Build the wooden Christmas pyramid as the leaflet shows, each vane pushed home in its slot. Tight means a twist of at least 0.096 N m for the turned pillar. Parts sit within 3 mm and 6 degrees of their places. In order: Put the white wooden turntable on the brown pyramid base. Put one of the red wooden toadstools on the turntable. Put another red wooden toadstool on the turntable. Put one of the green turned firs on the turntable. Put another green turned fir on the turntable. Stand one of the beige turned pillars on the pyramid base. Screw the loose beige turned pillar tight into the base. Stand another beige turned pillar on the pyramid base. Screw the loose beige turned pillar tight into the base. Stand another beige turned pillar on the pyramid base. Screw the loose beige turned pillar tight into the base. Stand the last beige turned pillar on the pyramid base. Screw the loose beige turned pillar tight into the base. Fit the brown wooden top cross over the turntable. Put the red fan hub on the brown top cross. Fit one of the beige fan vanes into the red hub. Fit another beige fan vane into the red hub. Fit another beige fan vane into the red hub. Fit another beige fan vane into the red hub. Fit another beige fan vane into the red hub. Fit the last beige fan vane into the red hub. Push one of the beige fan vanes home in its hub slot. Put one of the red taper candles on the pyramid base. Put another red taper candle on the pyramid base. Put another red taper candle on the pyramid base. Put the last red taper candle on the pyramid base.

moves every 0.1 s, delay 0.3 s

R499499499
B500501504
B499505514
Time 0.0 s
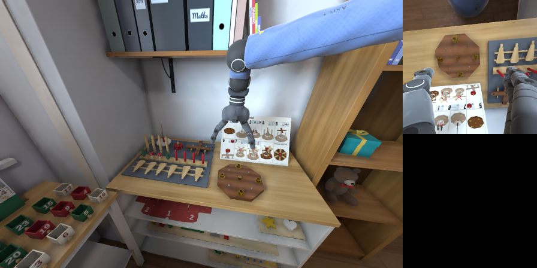C529 R537583380499600500405499532152t500408677i515590678m485590678e615475304 E519528

B497511529
B495516543
B494520554
B493523564
B492526571
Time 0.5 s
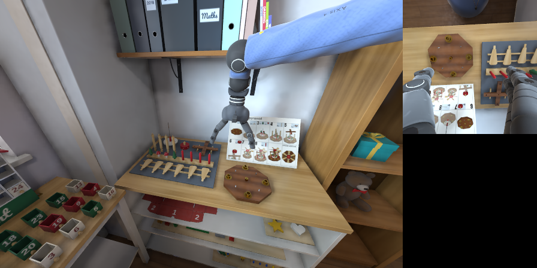C529 R536583380499600500405499532152t500408677i515590678m485590678e616475303 E519528

B491527575
B491528576
B491527574
B492525568
B493522560
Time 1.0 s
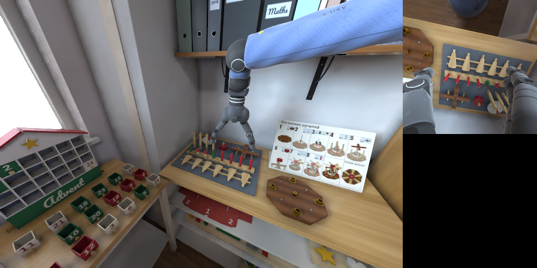C529 R537583380499600500405499532152t500408677i515590678m485590678e618475301 E519528

B495518549
B496513536
B498507521
hold
hold
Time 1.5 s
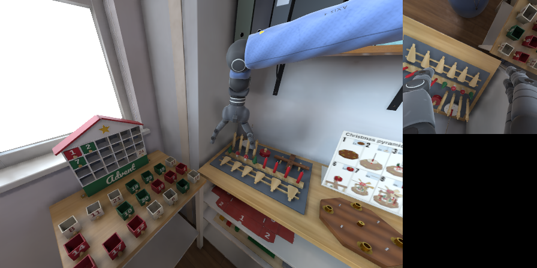C529 R537583380500600500405500532152t500408677i515590678m485590678e617475302 E519528

hold
hold
hold
hold
R499496499
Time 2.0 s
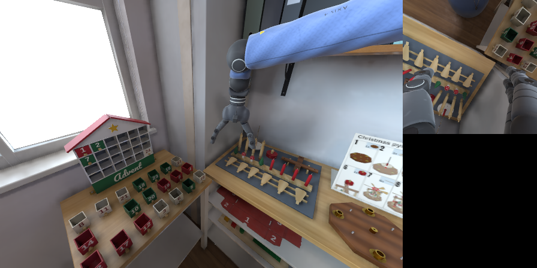C529 R537583380499600500405499532152t500408677i515590678m485590678e615475304 E519528

R500493499e501496501
R499489499e501492502
R498486500e500488502
R498484499e500486502
R499481499e501483502
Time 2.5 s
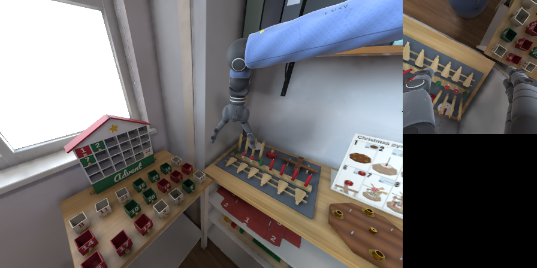C529 R537583380499600500405499532152t500408677i515590678m485590678e615476304 E519528

R499477499e501481502
R499475500e500479501
R499472500e499478500
R499473499e499479500
R498476499e500481501
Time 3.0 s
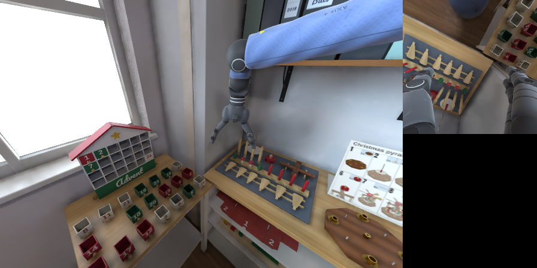C529 R537583380499600500405499532152t500408677i515590678m485590678e615476304 E519528

R498479499e500482502
R499479500e500481502
R499478499e500480502
R499477499e500480502
R498477499e500480501
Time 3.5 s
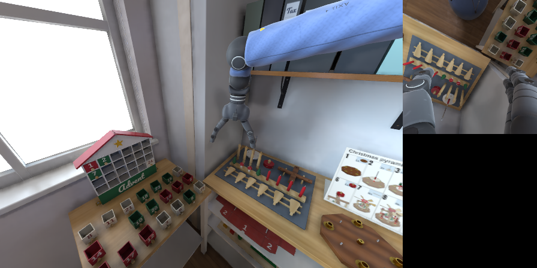C529 R537581380499600500405499532152t500408677i515590678m485590678e614475304 E519528

R498478499e500481502
R498477499e500481502
R499478500e500481502
R499479500e500481502
R499479499e501481502
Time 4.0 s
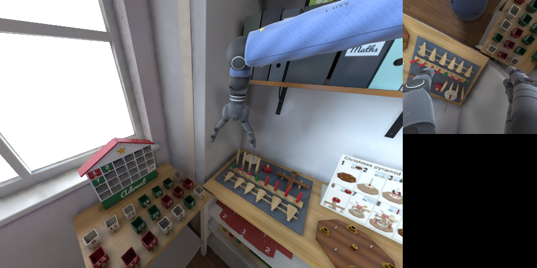C529 R537581380499600500405499532152t500408677i515590678m485590678e614475303 E519528

R498477499e501480501
R498477499e500480501
R498478499e500481502
R499479499e501481502
R499477499e501480502
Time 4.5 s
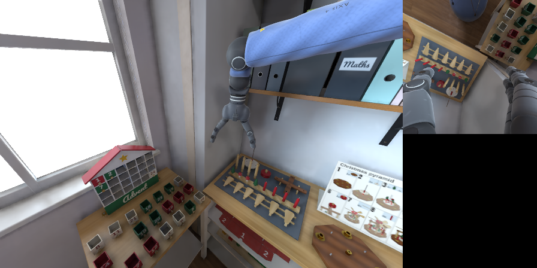C529 R537581380499600500405499532152t500408677i515590678m485590678e614476303 E519528

R499475499e500479501
R498476499e500480501
R498478499e500481502
R498477499e500481502
R498478499e500481502
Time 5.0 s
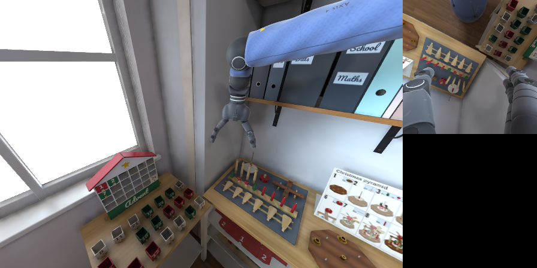C529 R537581380499600500405499532152t500408677i515590678m485590678e614475303 E519528

R498479499e500481502
R499479499e500481502
R499477499e500481502
R498477499e500481502
R498477500e500481502
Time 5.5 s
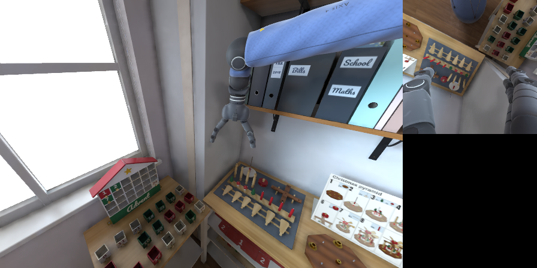C529 R537581380499600500405499532152t500408677i515590678m485590678e614476303 E519528

R498479499e500481502
R499478499e500481502
R499478499e500480501
R498478499e500481502
R498478499e500481502
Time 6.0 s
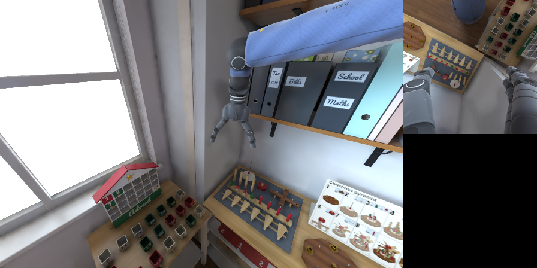C529 R537581379499600500405499532152t500408677i515590678m485590678e614476303 E519528

R498477499e500481502
R498478499e500481502
R498479499e501482502
R498482499e501483503
R498485499e501484504
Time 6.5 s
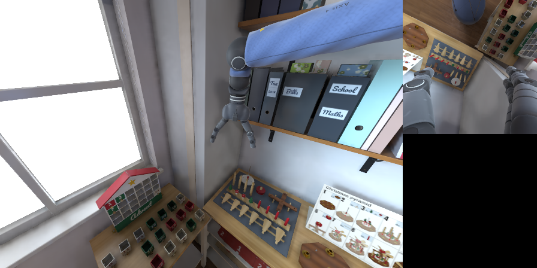C529 R537581379499600500405499532152t500408677i515590678m485590678e614475303 E519528

R499488499e501489503
R499491499e501494502
R498495499
hold
R498498499
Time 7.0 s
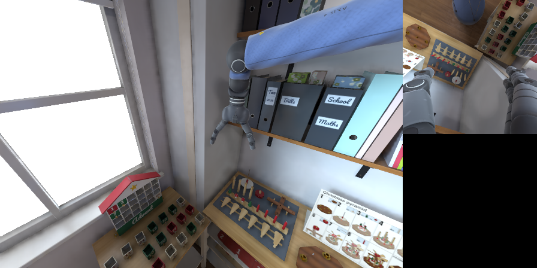C529 R537583380499600500405499532152t500408677i515590678m485590678e615476304 E519528

hold
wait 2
R498496499
R498490499e500493501
R498482499e500484501
R498476499e500479502
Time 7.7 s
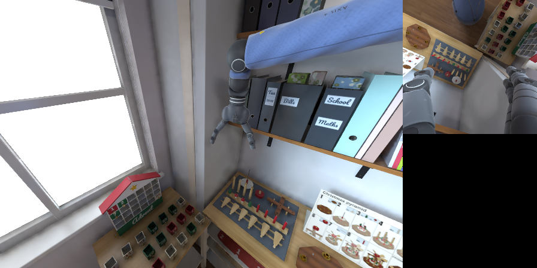C529 R537583380499600500405499532152t500408677i515590678m485590678e615475304 E519528

R498478498e501481503
R498483499e501485503
hold
hold
hold
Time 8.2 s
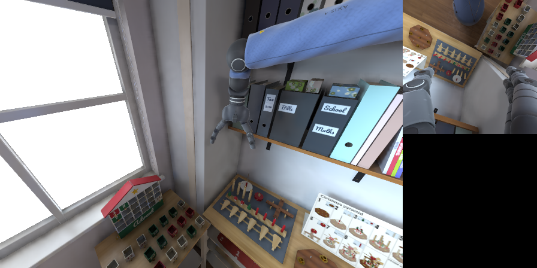C529 R537583379499600500405499532152t500408677i515590678m485590678e614476304 E519528

R498497499
hold
E498501
E482511
E452529
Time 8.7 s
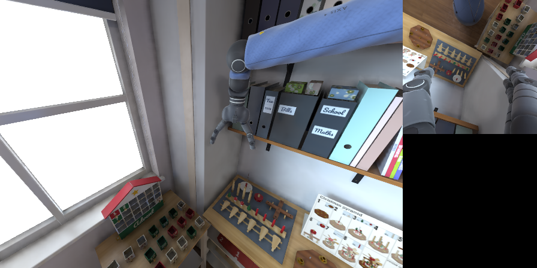C529 R537583379499600500405499532152t500408677i515590678m485590678e614475304 E519528

E417550
E389566
E378573
E385569
E411554
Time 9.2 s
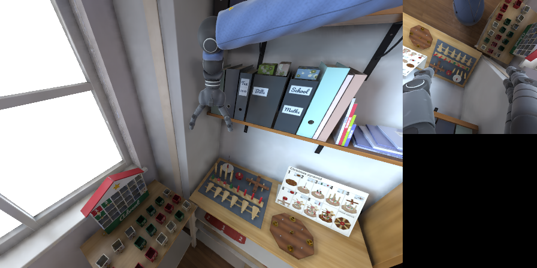C536 R503580384499600500401499511152t500408677i515590678m485590678e595472326 E506535

E446533
hold
hold
hold
hold
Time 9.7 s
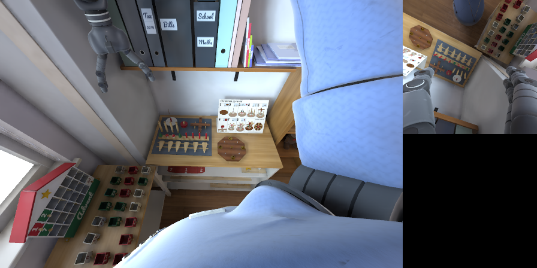C553 R427573368499600500407499462152t500408677i515590678m485590678e536465361 E478552

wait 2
R501505505503499501500t500506500i500494500m500494500
R503514512506498502500t500512500i500488500m500488500
R505524517509497503500t500511500i500489500m500489500
R505531518512496504500t500510499i500490499m500490499
R505538513515495506500t500507499i500489499m500489499e508513510
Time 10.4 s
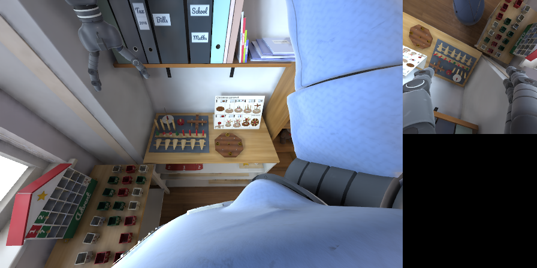C554 R425573368499600501408499460152t500409677i515589678m485589678e534465362 E477553

R505543505516494507500t500506500i500489500m500489500e507514511
R505547495516493508500t500506500i500488500m500488500e503517512
R503548488516493508500t500507500i500487500m500487500e496519513
R503548483516493508500t500508500i500488500m500488500e489522512
R502548481514493508500t500508500i500488500m500488500e483525512
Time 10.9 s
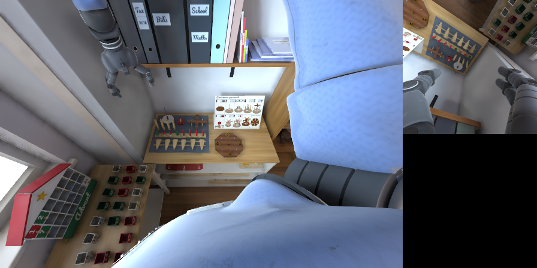C554 R428591377490597522411501453122t500425676i515570678m485570678e537470367 E477553

R502548485513493507500t500508500i500488500m500488500e481529514
R501547490511493507500t500509500i500488500m500488500e482533516
R502546499510493506500t500509500i500488500m500488500e490539519
R504544509508494506500t500510500i500488500m500488500e501543521
R504542519506494505500t500510500i500488500m500488500e515545523
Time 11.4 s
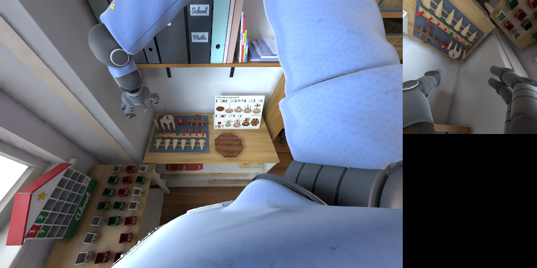C554 R429617371474586544417503444093t500436677i515552678m485552678e530481373 E477553

R504538527505494504500t500511500i500488500m500488500
R504535533504495503500t500512500i500488500m500488500
R504532536503496502500t500512500i500489500m500489500
R504530538502496502500t500512500i500495500m500495500e549549519
R503528539502496502500t500512500i500496500m500496500e556557518
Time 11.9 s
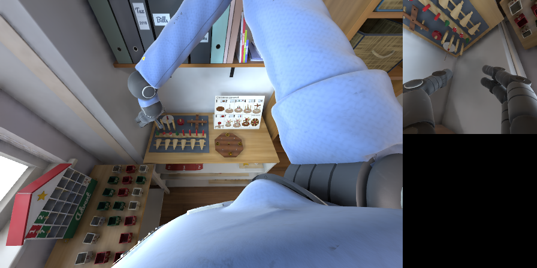C554 R430640378461577551424504435061t500451677i515534678m485534678e531501383 E477553

R504527541501496501500t500512500e560561514
R504527542501496501500t500503499i500496499m500496499e556562509
R504527542501496501500t500510496i500490497m500490497e549556504
R505526541501496501500t500503499i500498499m500498499e535539501
R504525541502496501500t500510498i500495499m500495499e520526501
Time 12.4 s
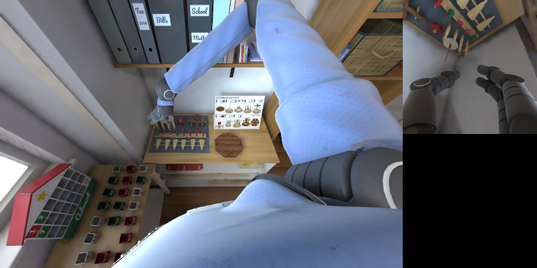C554 R432656398456574551428505431032t500470677i515524678m485524678e553527392 E477553

R503525541502496501500t500498502i500505502m500505502e515524501
R503526541501496500500t500500501i500501501m500501501e520536499
R505527541501497500500t500497502i500505501m500505501
R505528541501497500500
R504527541501496499500
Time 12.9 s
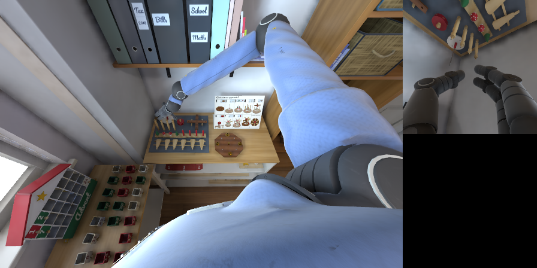C554 R434671420452573549433506426018t500478675i515519677m485519677e566546393 E477553

R503528540500496499500
R502529539500497498500e487519500
R501531537499497497500e478516501
R498532535498496496500
R497534533496496495500e476529498
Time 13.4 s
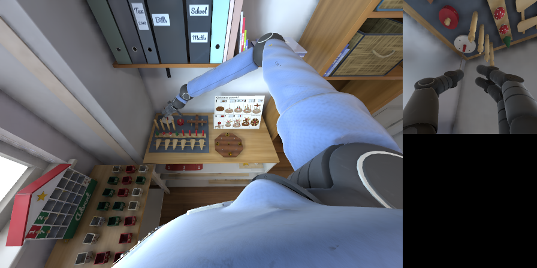C554 R436687442451574547438508422026t500475677i515523678m485523678e568560392 E477553

R495534529495496494500e474535496
R494534522494496492500
R491532515493496491500
R488528508492497491500
R489525503491497491500
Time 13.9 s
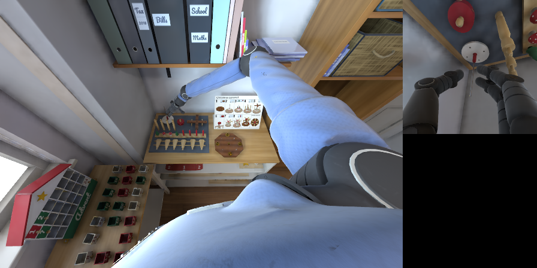C554 R436706460454580539444508418026t500475677i515523678m485523678e557571392 E477553

R490520499492498492500
R491514497494498493500
R494510495495499495500
R495506496496499496500
R497503497
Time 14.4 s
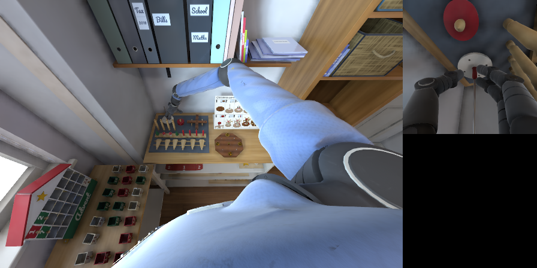C554 R431721465464591523450503413026t500475677i515524678m485524678e534581389 E477553

R497501497499500498500
hold
hold
hold
hold
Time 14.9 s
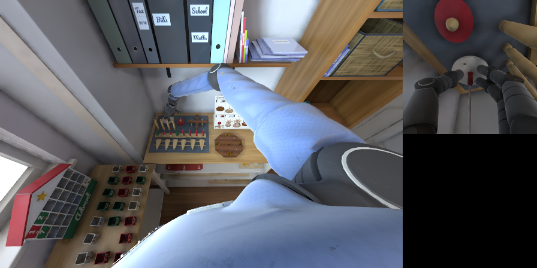C554 R429726463470594517452500412026t500475677i515524678m485524678e524584386 E477553

hold
R499497498
R499496497
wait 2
R499499500
R493501504
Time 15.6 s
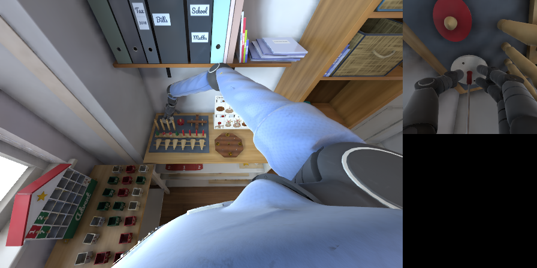C554 R429725463470594516452500412026t500475677i515524678m485524678e523583386 E477553

R487502507
R485502507
R489502505
R494500502
Rt500504500i500496500m500496500
